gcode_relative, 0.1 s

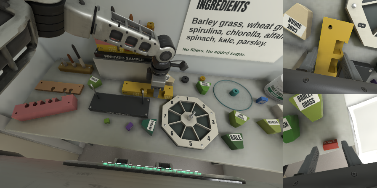R 179 -615 48, 0 0 -100, -16 -99 0, 53. L 422 -32 40, 0 0 -100, -100 6 0, 51. Base. Head 5 57. Camera 110 6 478, 54 5 -84, 9 -100 0

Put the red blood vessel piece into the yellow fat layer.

T1 G91 G1 X-1.1 Y-0.7 Z-4.3 A0.0 B0.0 C-0.2 S52.7
T2 G91 G1 X-1.9 Y2.6 Z22.2 A0.0 B0.0 C0.0 S41.4
